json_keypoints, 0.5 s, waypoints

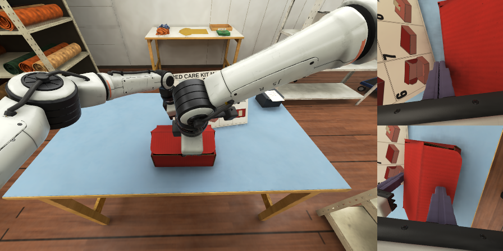R 435 -5 190, 37 1 -93, -93 -2 -37, 0. L 626 21 90, 12 -26 -96, -99 -4 -11, 0. Base. Head 0 46. Camera 150 0 567, 70 0 -72, 0 -100 0
{"right": {"points": [389.7, -6.6, 300.8, 443.8, -5.0, 193.2, 425.3, -5.4, 185.8]}, "left": {"points": [612.4, 51.5, 204.7, 616.4, 20.3, 88.5, 636.4, 21.1, 90.7]}, "base": [0.0, 0.0, 0.000], "head": [-0.002, 0.798]}

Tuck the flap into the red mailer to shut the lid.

{"right": {"points": [393.1, -5.7, 293.4, 448.8, -3.9, 186.5, 427.2, -4.5, 177.8]}, "left": {"points": [611.4, 51.6, 203.2, 612.1, 20.2, 86.7, 637.3, 21.3, 89.3]}}
